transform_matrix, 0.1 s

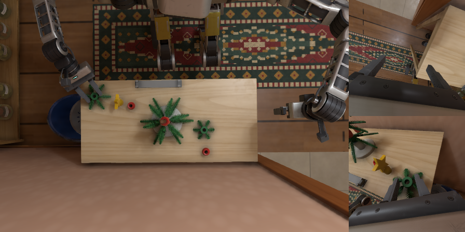R 367 -382 841, 67 33 -67, 44 -90 0, 41. L 476 318 923, 0 0 -100, 0 -100 0, 110. Camera 478 -62 1836, -1 -2 -100, 7 100 -3
right matrix: 0.601 0.441 0.667 0.367 0.293 -0.897 0.330 -0.382 0.744 -0.003 -0.668 0.841; gripper: 0.041
left matrix: 1.000 0.000 0.000 0.476 0.000 -1.000 0.000 0.318 0.000 0.000 -1.000 0.923; gripper: 0.110

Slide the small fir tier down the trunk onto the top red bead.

right matrix: 0.601 0.441 0.667 0.366 0.292 -0.898 0.330 -0.382 0.744 -0.003 -0.668 0.841; gripper: 0.001
left matrix: 1.000 0.000 0.000 0.476 0.000 -1.000 -0.001 0.318 0.000 0.001 -1.000 0.923
